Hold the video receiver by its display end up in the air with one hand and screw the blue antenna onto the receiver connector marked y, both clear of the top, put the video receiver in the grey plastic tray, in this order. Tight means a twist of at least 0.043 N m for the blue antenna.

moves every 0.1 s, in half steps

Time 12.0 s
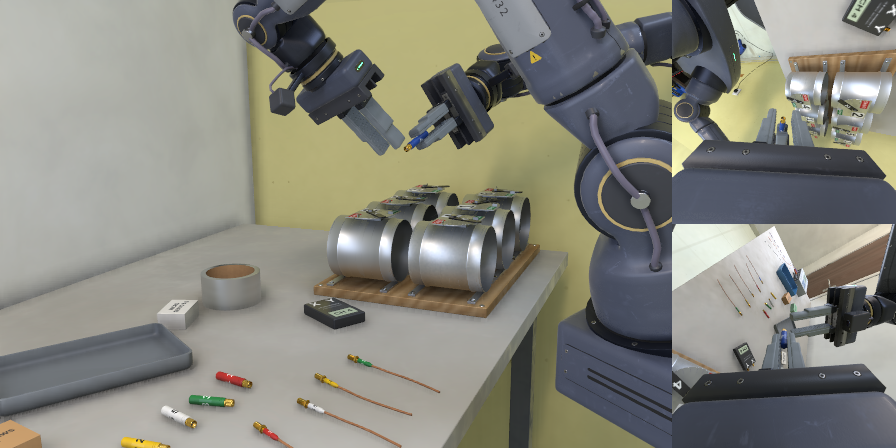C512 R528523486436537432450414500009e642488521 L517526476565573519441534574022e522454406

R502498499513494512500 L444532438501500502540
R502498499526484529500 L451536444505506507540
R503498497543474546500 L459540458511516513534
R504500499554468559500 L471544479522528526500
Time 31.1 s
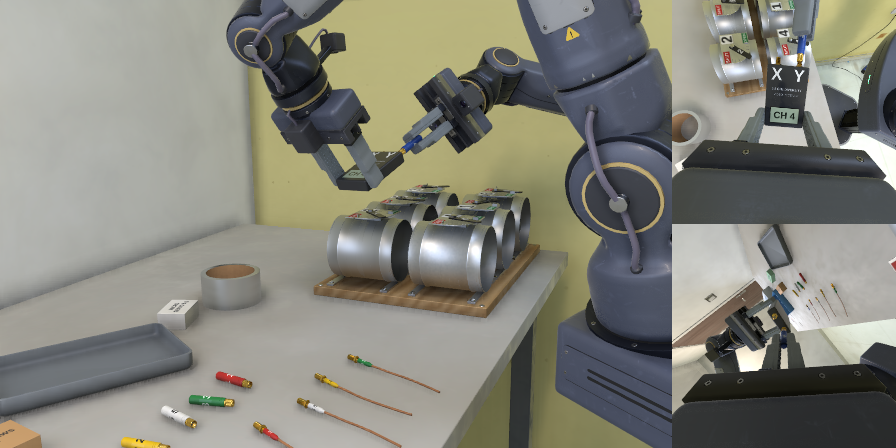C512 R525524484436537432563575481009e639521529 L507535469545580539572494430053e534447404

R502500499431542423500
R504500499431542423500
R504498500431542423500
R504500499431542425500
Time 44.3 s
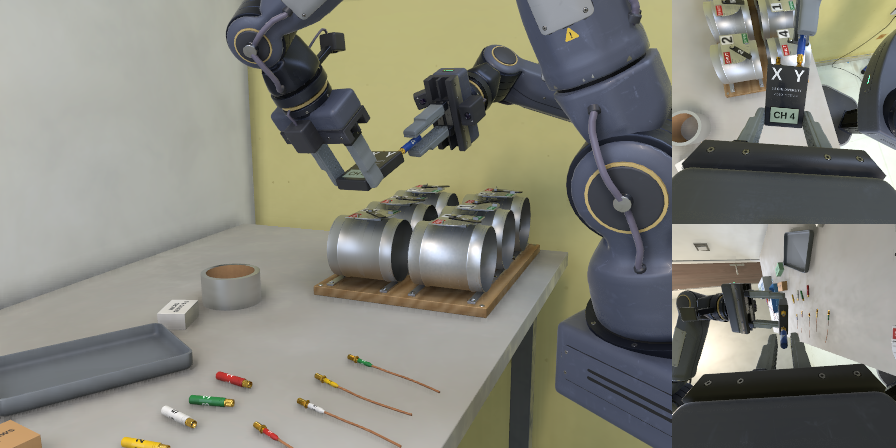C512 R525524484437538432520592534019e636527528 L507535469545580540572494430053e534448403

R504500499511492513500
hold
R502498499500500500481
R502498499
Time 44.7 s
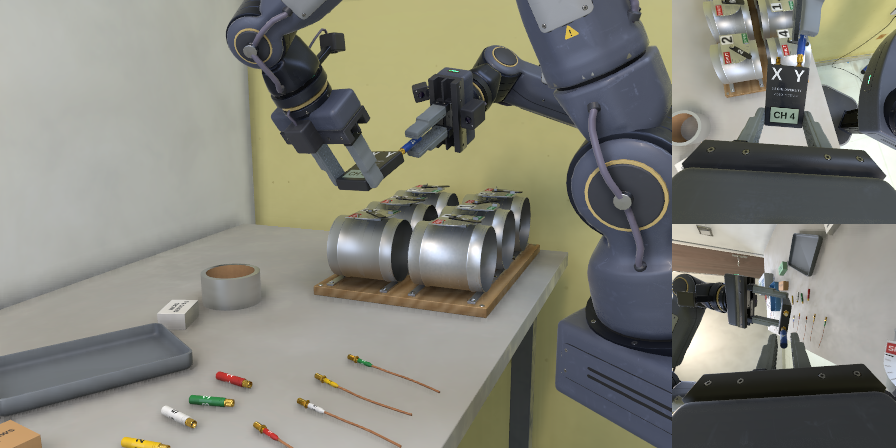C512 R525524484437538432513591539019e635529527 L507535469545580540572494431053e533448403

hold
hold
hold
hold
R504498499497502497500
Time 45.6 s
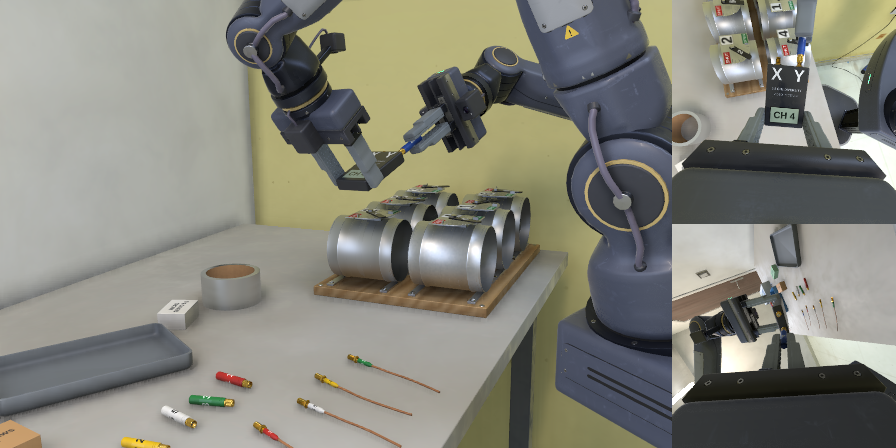C512 R525524483437537432550587501008e637523528 L507535469545580540572494430053e533448404

R503500501433542425500
R504500500433542423500
R504500499433542423500
R504500499432544421500e507452495
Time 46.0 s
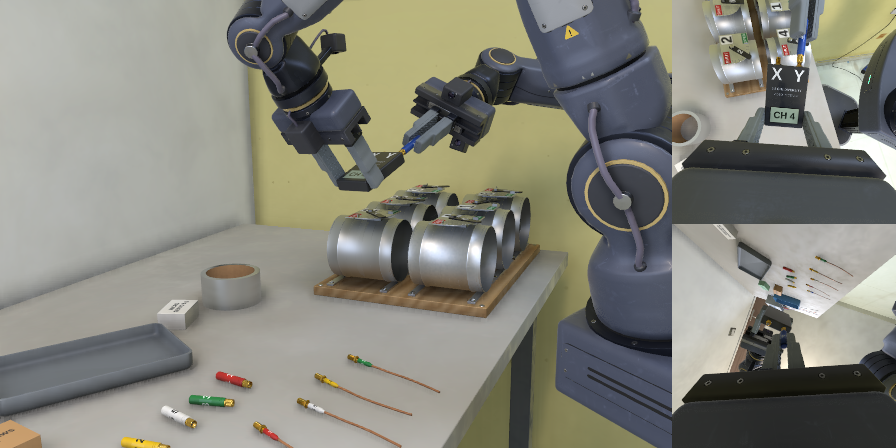C512 R525524484437536432577534447008e640514528 L507535469545580540572494430053e533448404

R504500499434544420500
R504500499432542421500
R504500499433542423500
R506500498433542423500
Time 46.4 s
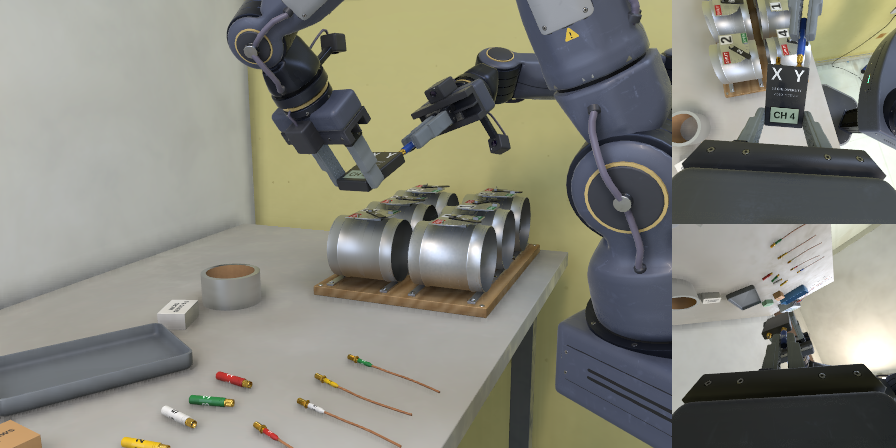C512 R525524484436537433554460426008e641504527 L507535469545580539571494430053e534448403

R506500498432542421500e497454486
R506500498433540423500
R506500498433540423500
R506500498433542423500
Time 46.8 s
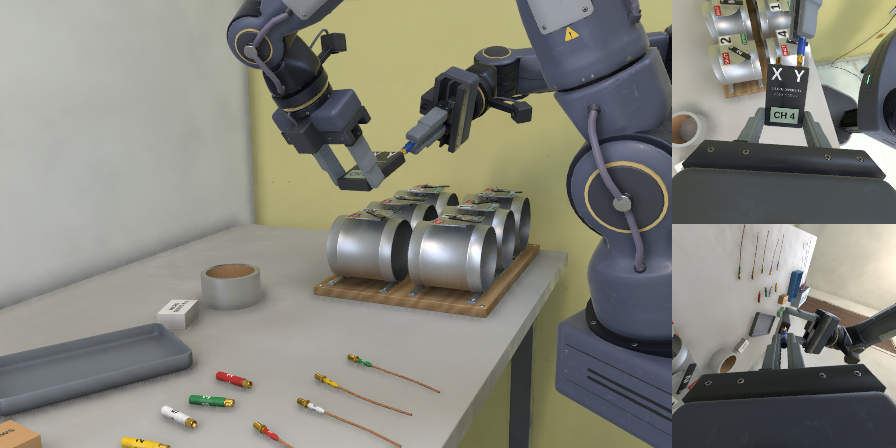C512 R525524484436538433495411454008e640495524 L507535469545580539571494430053e534448403

R506500498430542422500
R506500498431542423500
R506498498433540423500
R505498496432542421500e490466478
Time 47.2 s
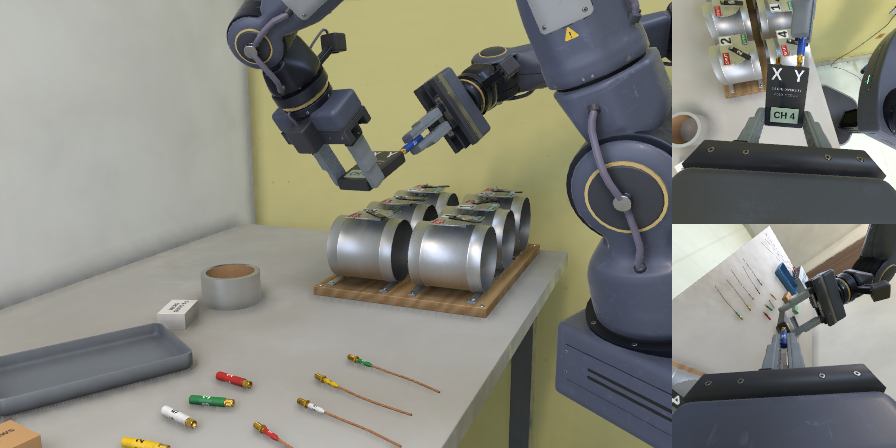C512 R525524484437538433439422513008e639486519 L507535469545580540571494430053e534448403

R505498496433542423500
R506500498431540425500
R506498498431542423500
R506498498436540426510
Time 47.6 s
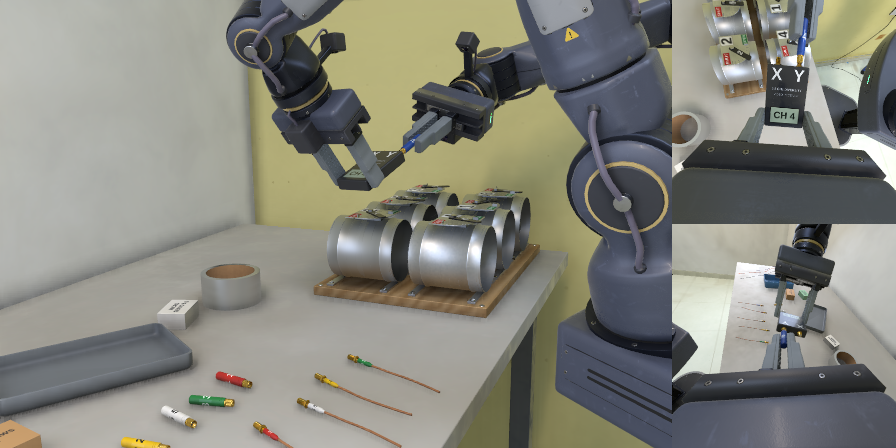C512 R525524484437538432424483562008e637480515 L507535469545580540571494430053e534448403

R505498496458526450500
hold
R504498499499500496500
R502498499503498503500
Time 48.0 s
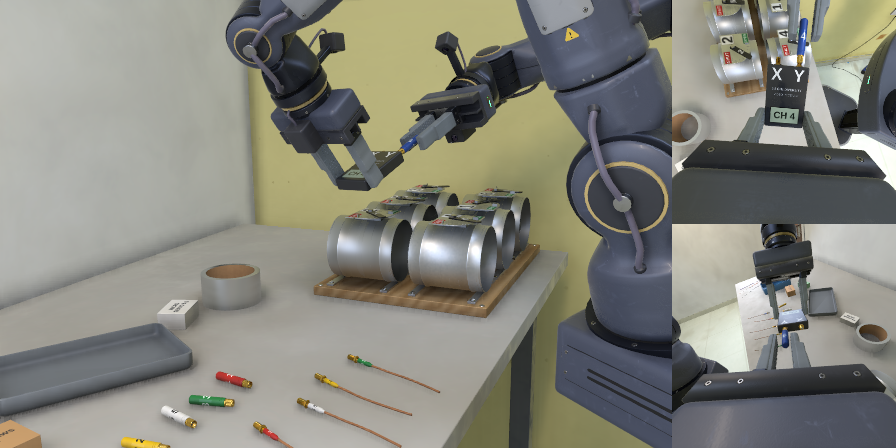C512 R525524484437538432431513571018e636477512 L507535469545580540572494431053e534448403

R502498499526482529500
R504500499554466559500
R504500499568458573500
R503498497569456577500
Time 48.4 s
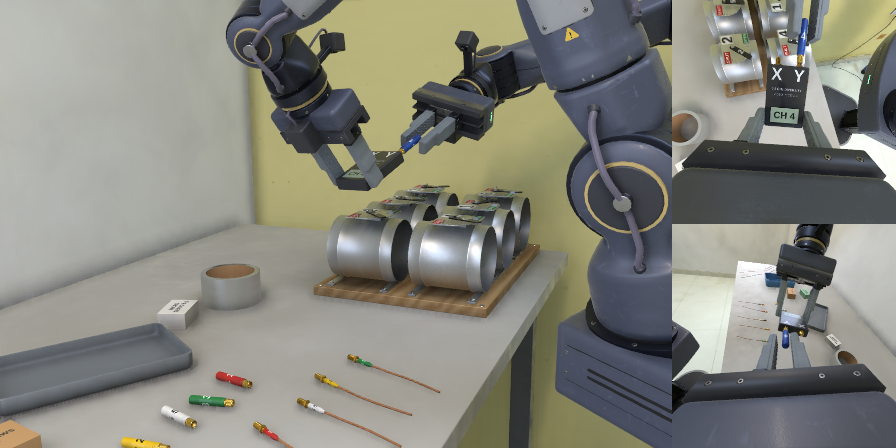C512 R525525484438539432422466552018e637480515 L507535469545580540572494431053e534448403

R501498497569456577500e510538526
R502500499569458577500
R502498499569458577500
R502498499569458575500
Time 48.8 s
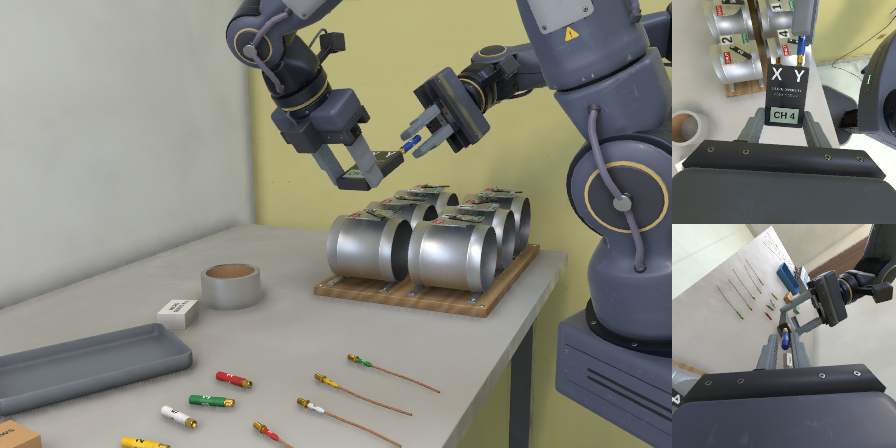C512 R525524484437539433450413497018e639488520 L507535469545580540572494431053e534448403

R504498499569456577500
R504498499569456577500
R503498497569458575500
R501498497569458575500
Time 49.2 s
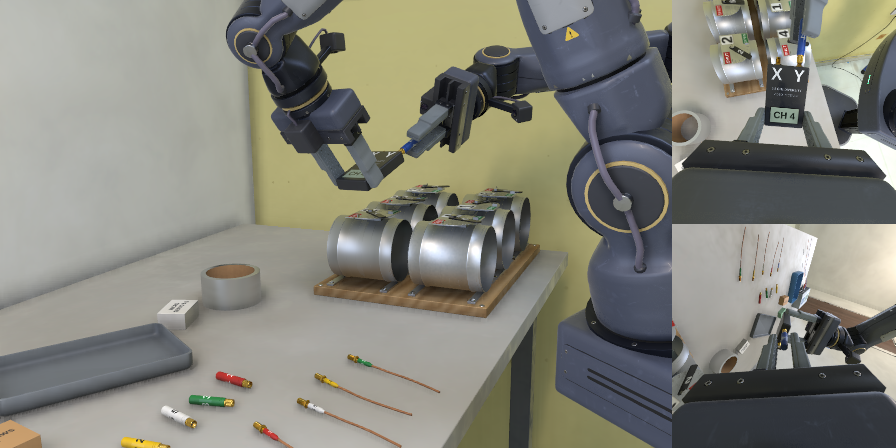C512 R525524484437539433510418443018e640496524 L507535469545580540572494431053e534448403

R502498499571456576500e497552516
R503498501569456577500
R504498499570456578500
R504498499569458575500
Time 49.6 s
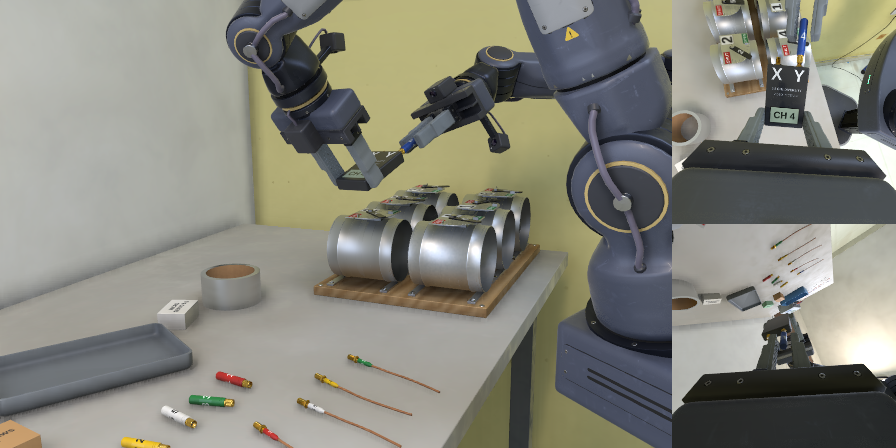C512 R525524484437538433565478427018e640507527 L507535469545580540572494431053e534448403

R503498497569458575500
R502498499569458577500
R502500499569456577500
R504500499571456576500
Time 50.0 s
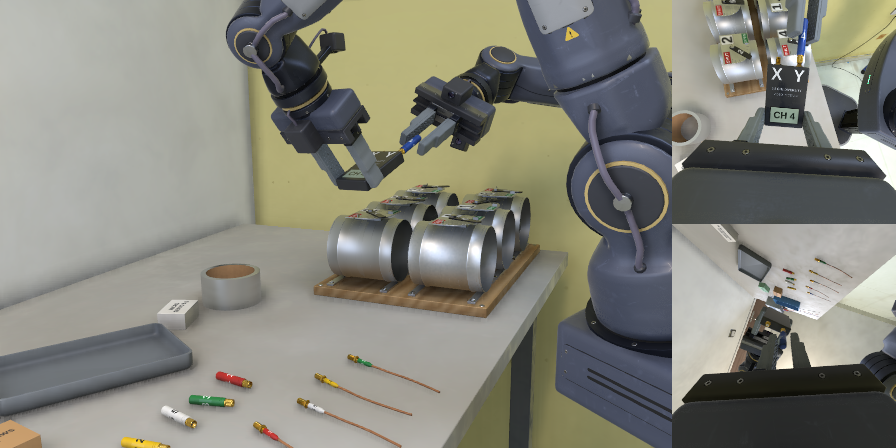C512 R525524484437538432575551459018e639516528 L507535469545580540572494431053e534448403

R503498497569458577500
R503498497569458577500e487546499
R502498499569458575500
R502498499566458573500
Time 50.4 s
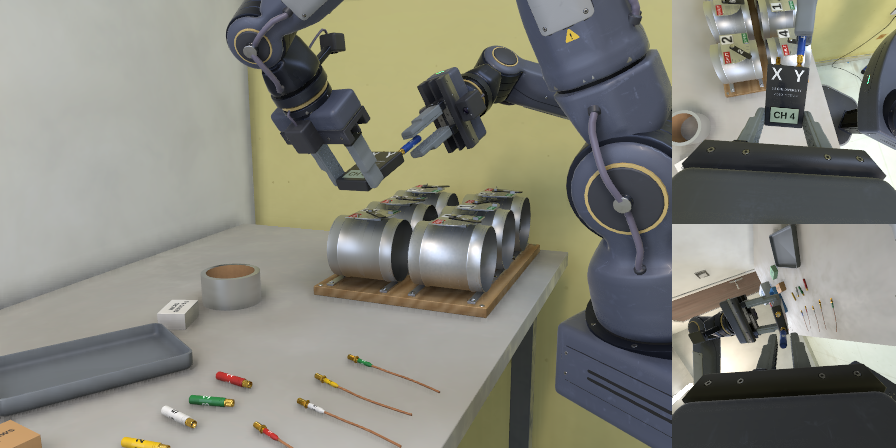C512 R525524484437538432537591517018e637525528 L507535469545580540572494431053e534448403

R504498499544472548500
R504498499518490519500
hold
hold
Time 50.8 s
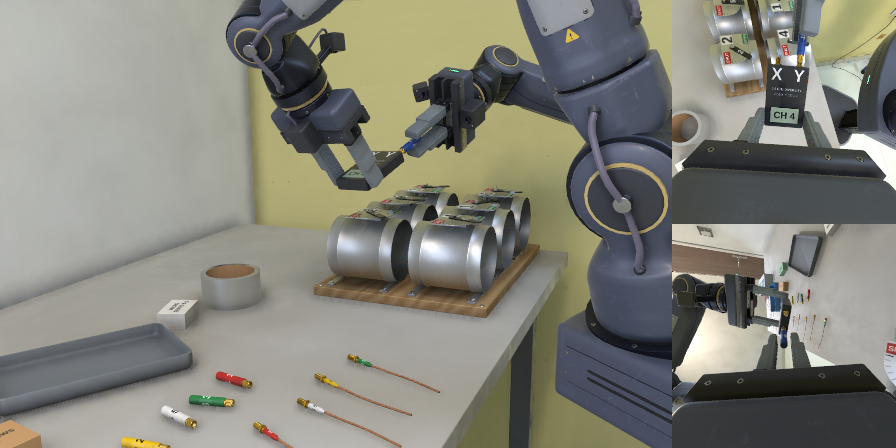C512 R525524484437538432513591539018e636528528 L507535469545580540572494431053e534448403

R502500499499500498492
hold
R503498497500500500492
hold
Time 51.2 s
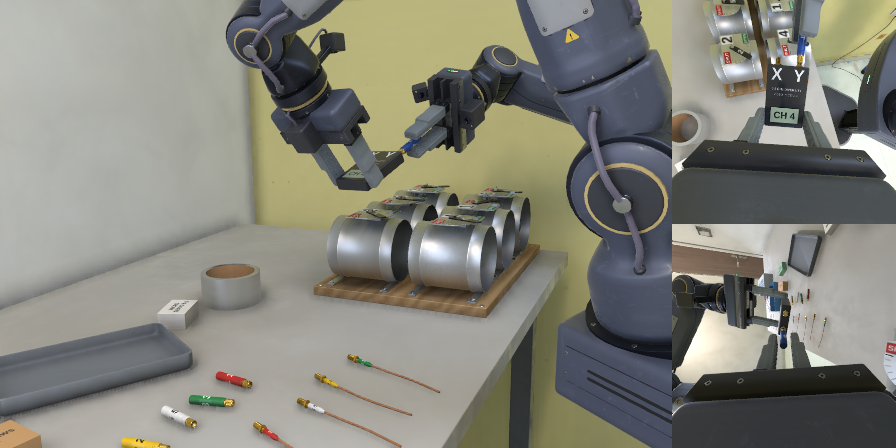C512 R525524483437538432514591539018e636528528 L507535469545580540572494431053e534448403

hold
R503498501498500501496
hold
R502498499500500500496
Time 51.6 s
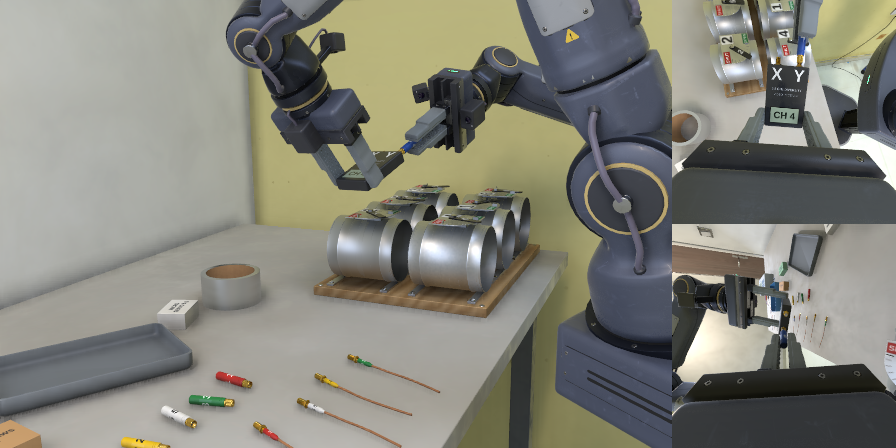C512 R525524484437538432513591538010e636528528 L507535469545580540572494431053e534448403

hold
hold
R504500499497502497500
R504498499478514474500
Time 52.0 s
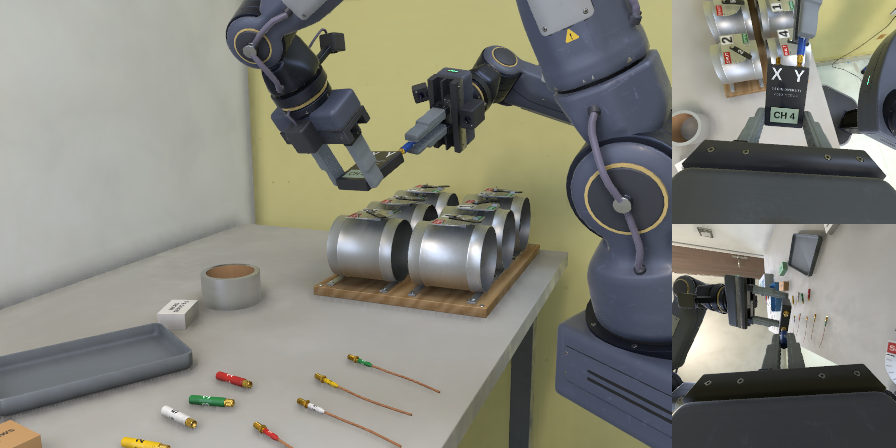C512 R525524484437538432514592537009e636528528 L507535469545580540572494431053e534448403

R503498497452530447497
R503498497439538433497e505470502
R502498499435540428497
R502498499437540428497
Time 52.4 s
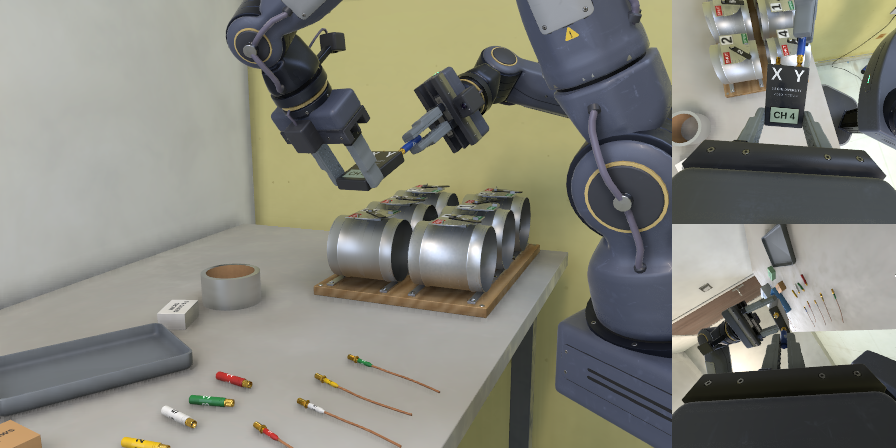C512 R525524483437537432558581490009e638522528 L507535469545580540572494430053e534448403

R504500499437540430497
R504500499437540428497
R504500499437540430497e506464498
R504498499437540430497
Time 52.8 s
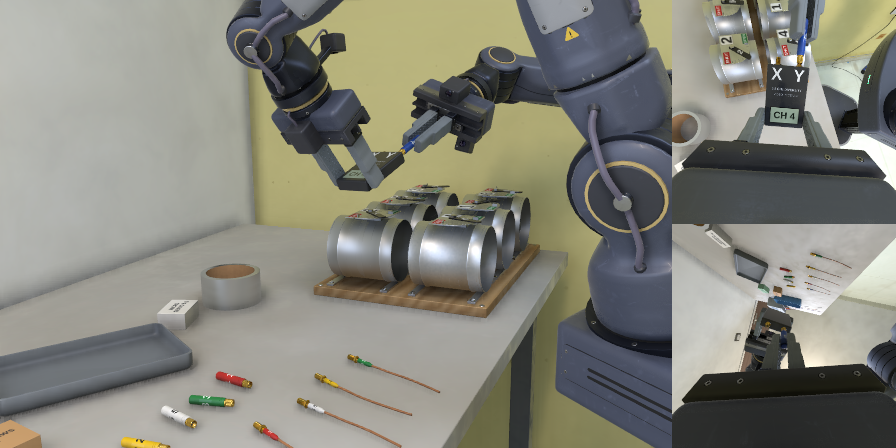C512 R525524483436537432577526442009e640513528 L507535469545580540571494430053e533448403

R504500499437538428500
R504500499437538428497
R504500499439538429497
R506500498437538428500
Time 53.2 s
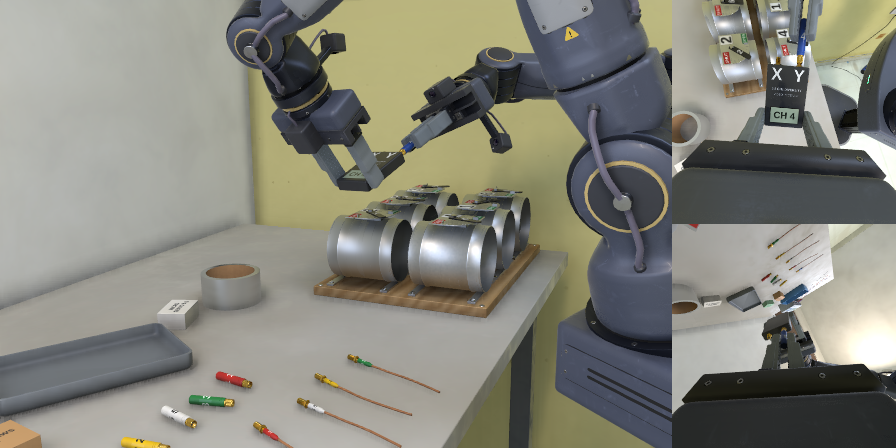C512 R525524484436537433552457427009e641504527 L507535469545580539571494430053e533448403

R505500496436538426500
R505500496437538428497
R503498497437538428500
R506498498437538430500e494466485
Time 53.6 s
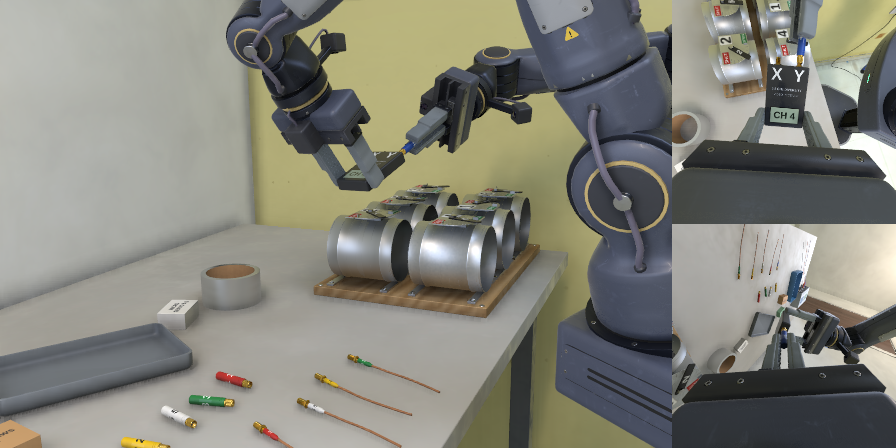C512 R525524484436538433497411454009e640495524 L507535469545580539571494430053e533448403

R506498498437538428497
R505500496437538428497
R503498497437538430500
R505498496437538430500
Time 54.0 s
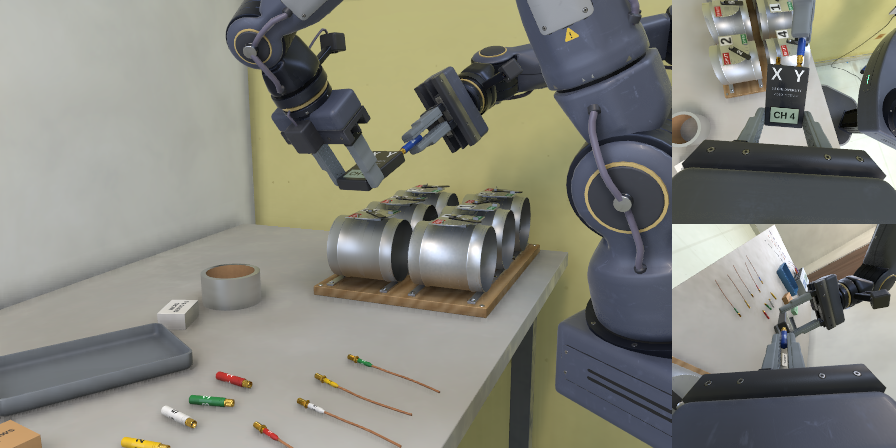C512 R525524484437538433444418507009e639487520 L507535469545580540571494430053e533448403

R505498496435538428500
R505498496437538430500
R503498497437538428500
R503498497437538430500
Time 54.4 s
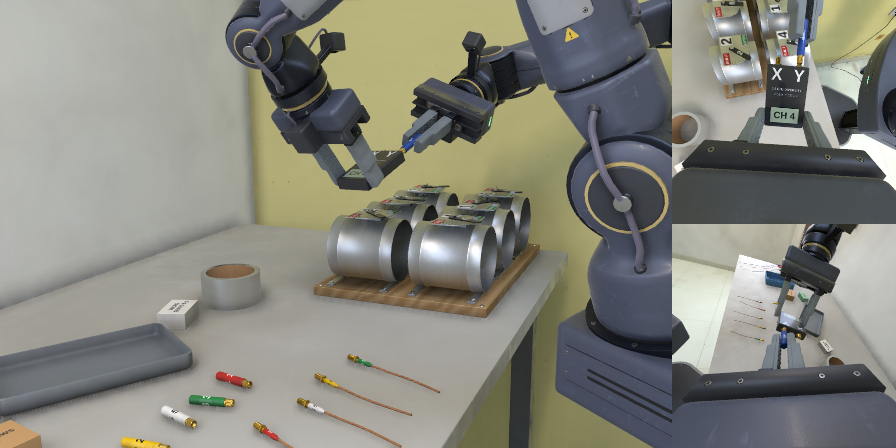C512 R525524484437538432422471556009e637480515 L507535469546580540571494430053e533448403

R506498498435538428500e489478483
R506498498437538428500
R504498499441536433500
R503498497460524455500
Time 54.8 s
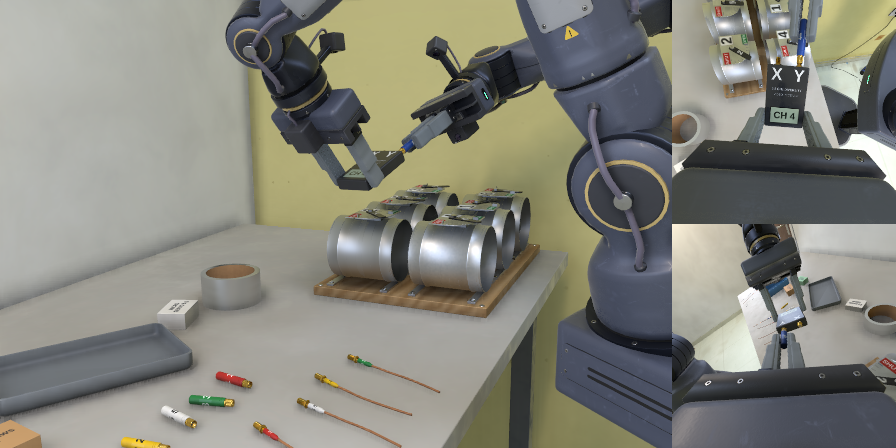C512 R525524483437538432445540573009e635475511 L507535469546580540571494430053e533448404

hold
hold
R504498499500500500497
R504498499500500500513
hold
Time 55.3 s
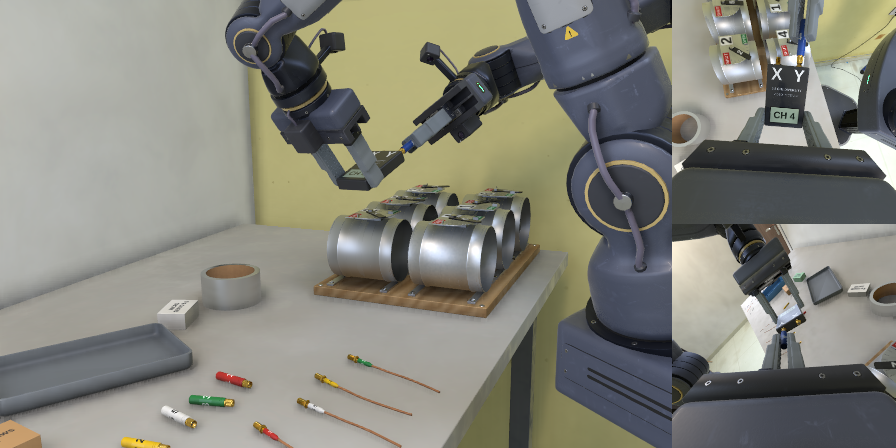C512 R525524483437538432452549573008e634474510 L507535469545580540571494430053e533448404

hold
hold
hold
hold
R504498500
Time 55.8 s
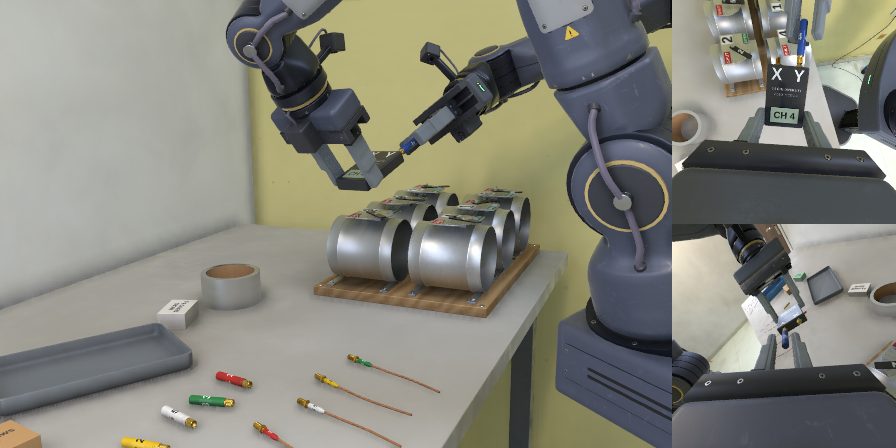C512 R525524483437538432451549572022e634474510 L507535469545580540572494431053e533448403

R511494507
R518490515
R530484527 L500500494
R538476539 L494504489501502502500
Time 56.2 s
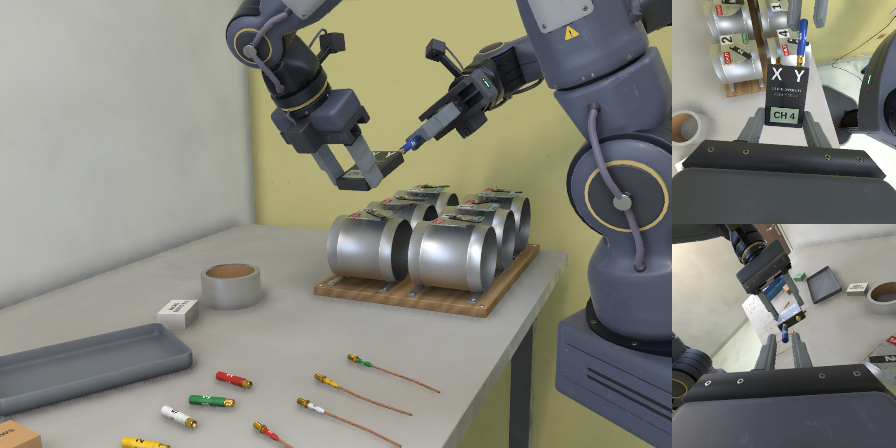C512 R528522487437538432451549572022e637473510 L506535468545580540572494430053e533448403

R541474540 L481510484505512509500
R537476537 L466516478509526518500
R532480533 L457522476514544531500
R528482530 L449524478520562542500
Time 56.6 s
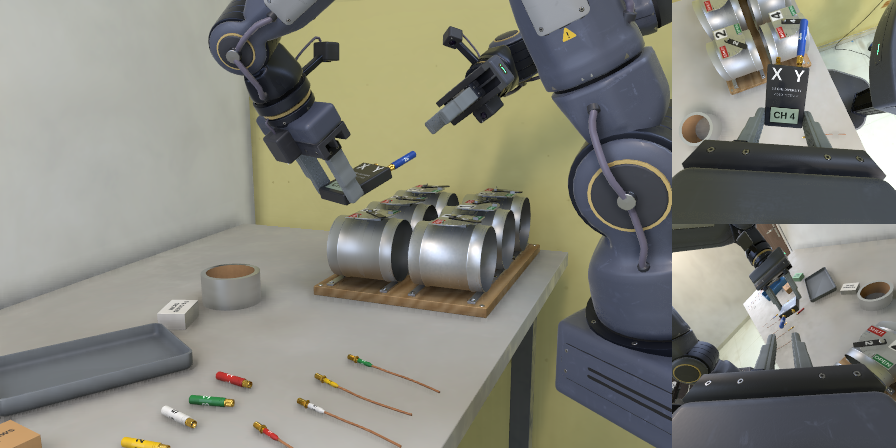C512 R536518495437538432452549573022e644471511 L499539464541583537556508418053e531449405

R522486519 L446524482520574548500
R517490511 L445526484518578549500
R511494507 L444524482517580545500
L444524482514584544500
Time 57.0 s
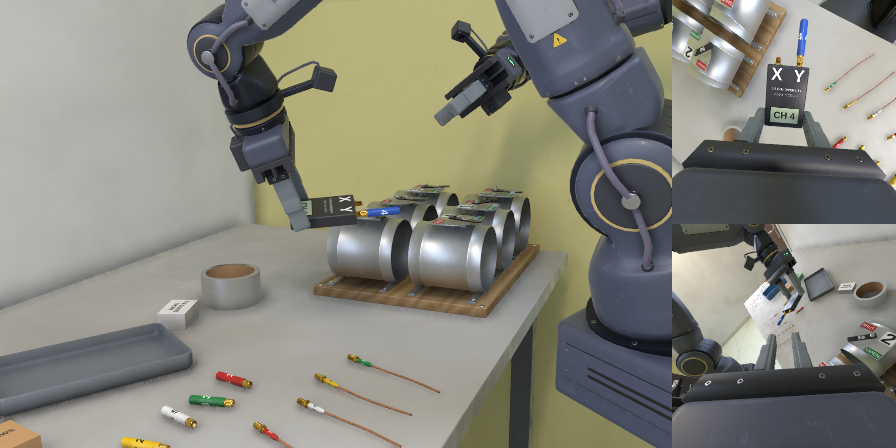C512 R539516499437538432451549573022e646470511 L487545461530591529496531405053e526452407

L444524482510586543500
L444524482507586540500
L444524481504588539500
L446524482501588536500
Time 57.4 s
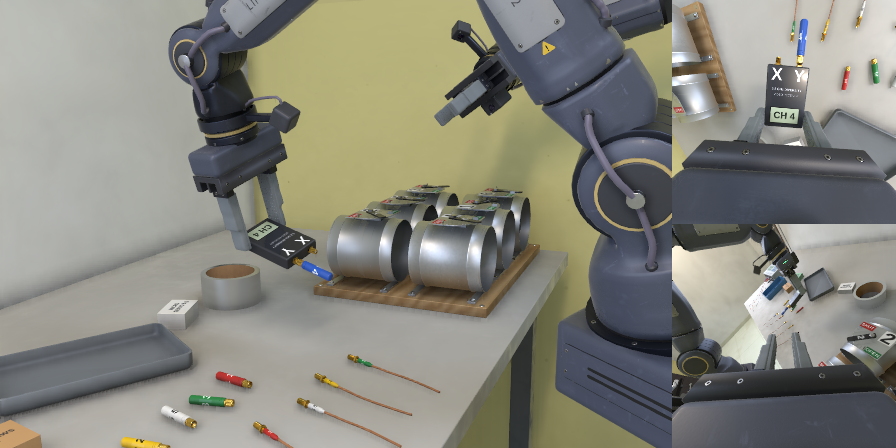C512 R539516499437538432451549573022e646470511 L474551457517597519431525432053e522455409

L446522482497590533500
L442522483495590532500
L442524481492592529500
L444522481488590526500
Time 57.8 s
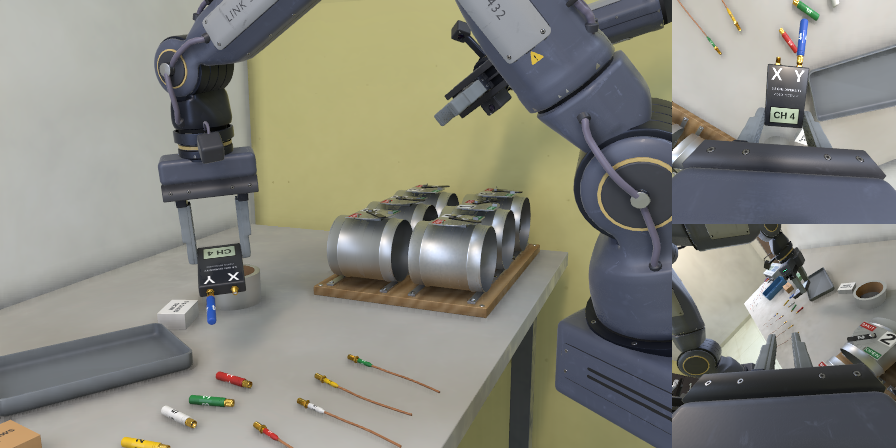C512 R539516499437538432451549572022e646470511 L461556453503600509400504492053e516459410

L446522482485590523500
L444522482481592522500
L444520481477590519500
L444520482477592517500
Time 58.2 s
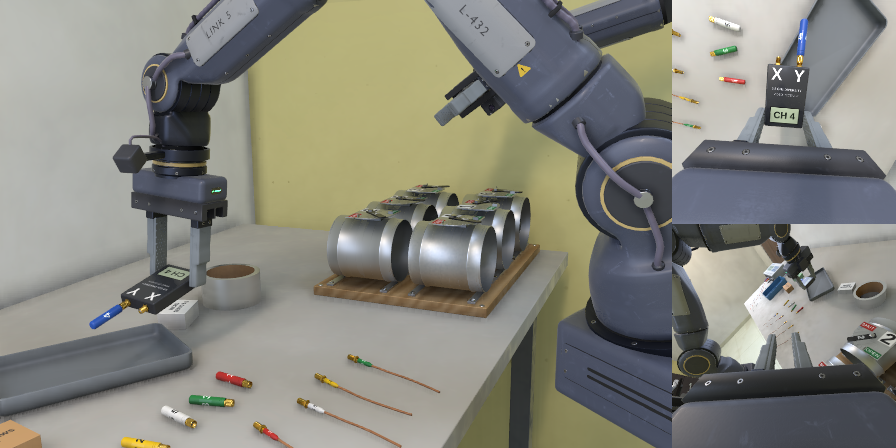C512 R539516499437538432451549572022e646470511 L448561450489599497418493557053e511464412

L448524486477580513500
L451526489478568510500
L459532494484548508500
L470534499491524505500
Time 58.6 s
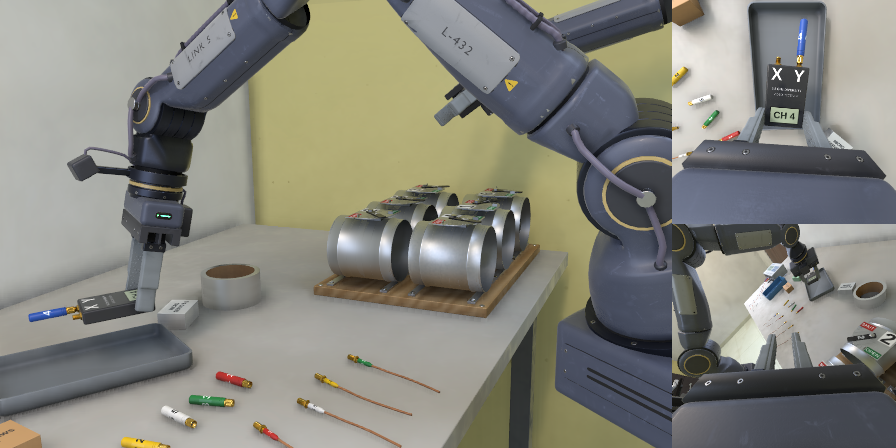C512 R539516499437538432451549573022e646470511 L437568447479597490457500590053e505470415

L479528501497510503500
L488520502
L496508501500500500500
hold
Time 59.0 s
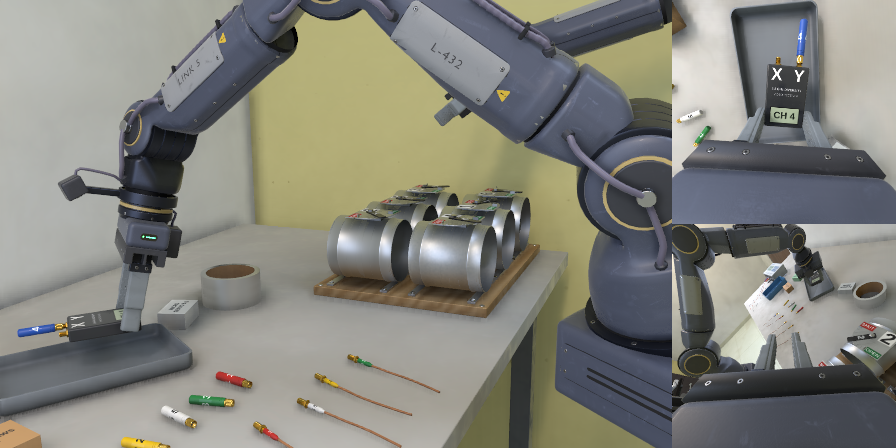C512 R539516499437538432451549572022e646470511 L434573448478597490461501592053e502475416

hold
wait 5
L503496501
hold
hold
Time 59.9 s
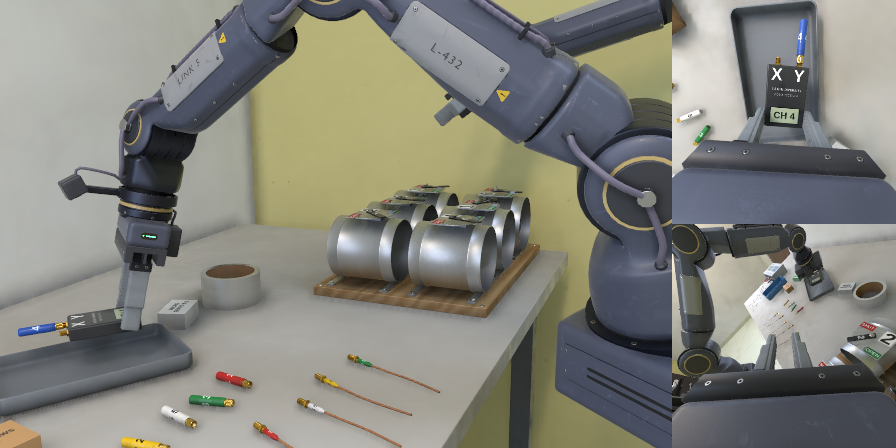C512 R539516499437538432451549572022e646470511 L434573448478597490461501592053e502474416

hold
L504506499499500503500e495508498
L504518499e493512498
L504532499e489516506
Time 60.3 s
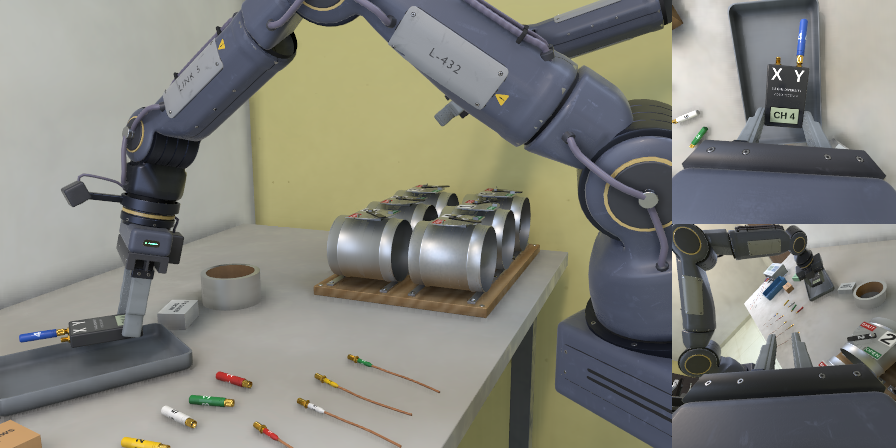C512 R539516499437538432451549572022e646470511 L434576448477597489461501592053e502476416

L504538500501500502500
L504534499
L504526499
L502516499
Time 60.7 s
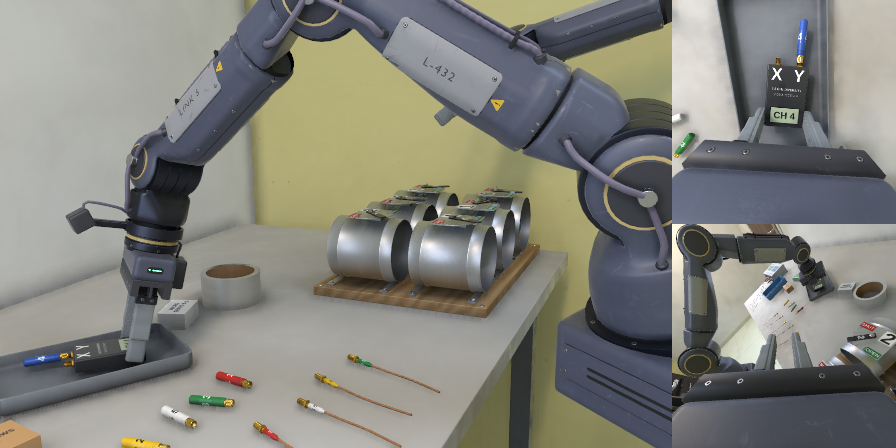C512 R539516499437538432451549572022e646470511 L434583448476597490461501592053e499479418

L502508499
hold
hold
L502498499500500500511
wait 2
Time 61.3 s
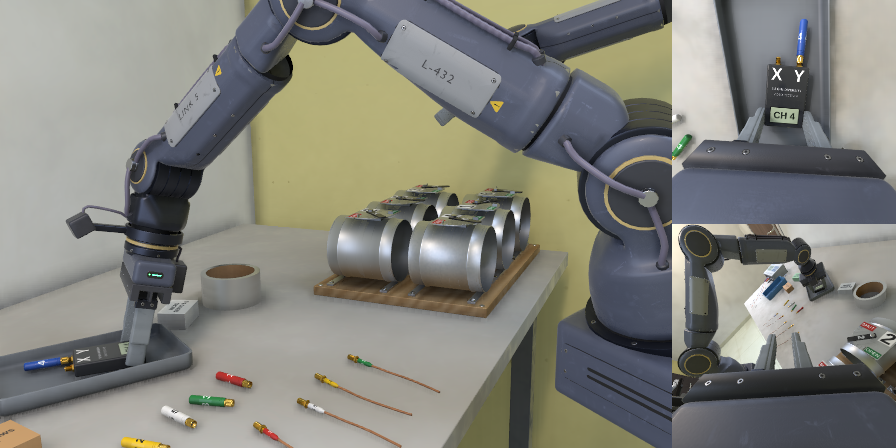C512 R539516499437538432451549572022e646470511 L434584448477597490461500592057e499480418

hold
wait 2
L502496499
L502490499
L504482499
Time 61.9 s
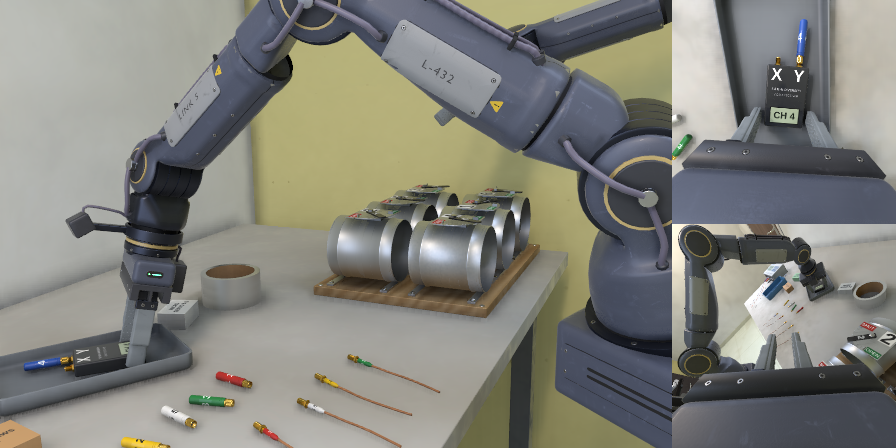C512 R539516499437538432451549572022e646470511 L434584448477597490461501592064e499480418

L506466498
L509454496
L516442496
L525436493
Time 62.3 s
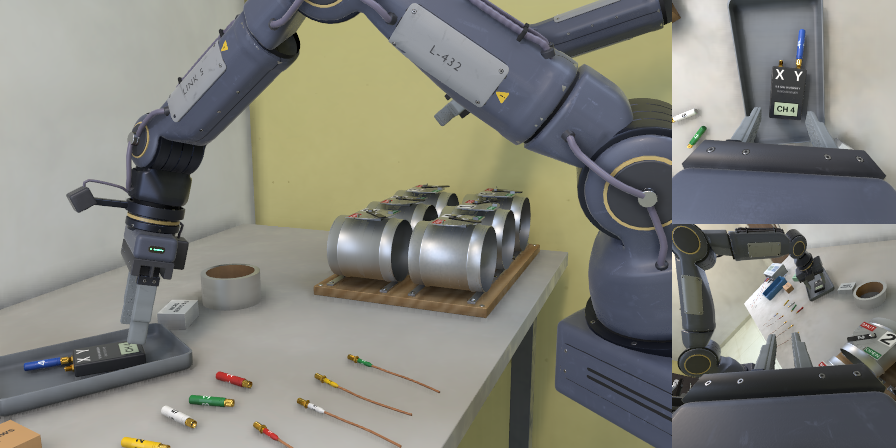C512 R539516499437538432451549572022e646470511 L436575448476597490461500592064e503474416

L532434488
L536432487
L536434489
L533440492
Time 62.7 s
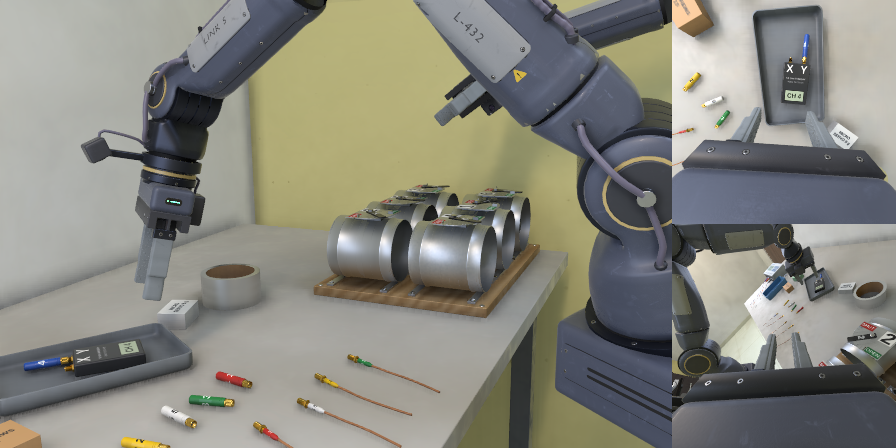C512 R539516499437538432451549572022e646470511 L443561446476597490461500592064e511464411

L525456493
L517472494
L509484496
hold
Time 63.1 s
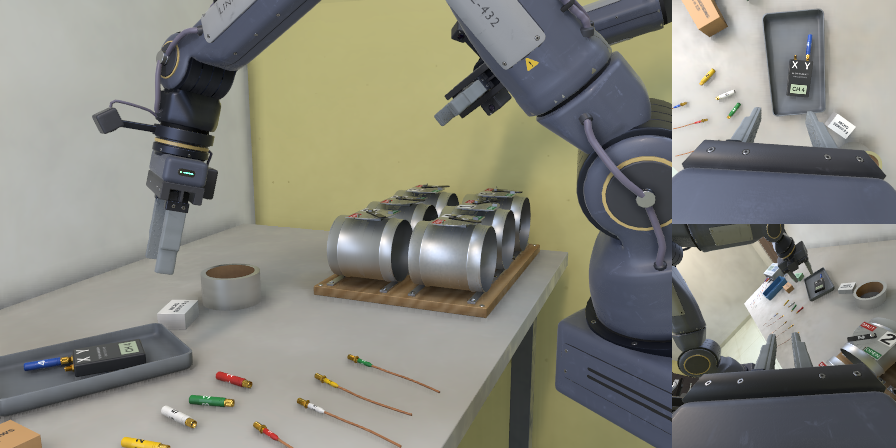C512 R539516499437538432451549572022e646470511 L446554444476597490461500592064e515460409

L502498499
hold
hold
hold
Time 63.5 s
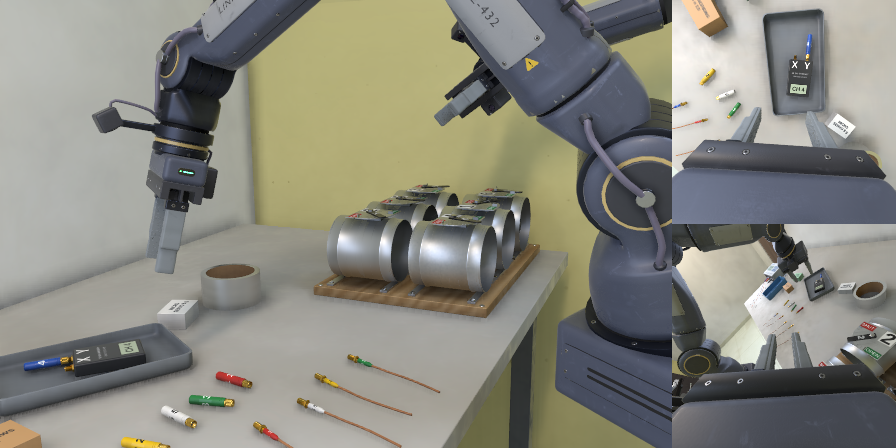C512 R539516499437538432451549572022e646470511 L446554444477597490461501592064e515460409

hold
hold
hold
hold
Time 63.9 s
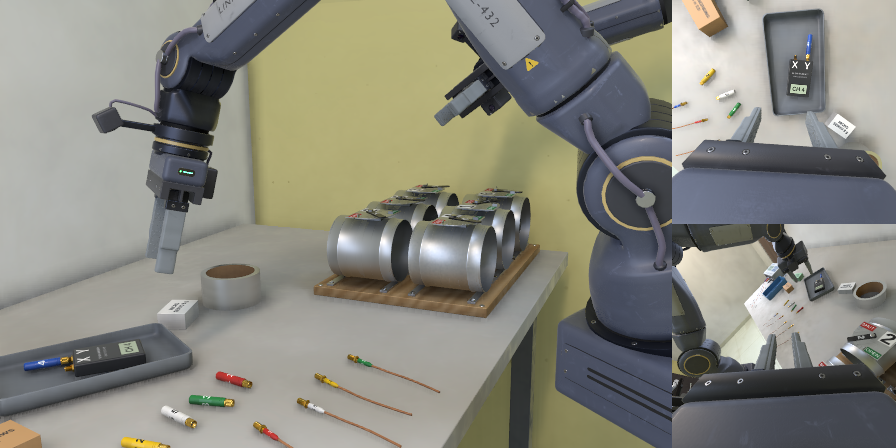C512 R539516499437538432451549572022e646470511 L446554444477597490461501592064e515460409

done
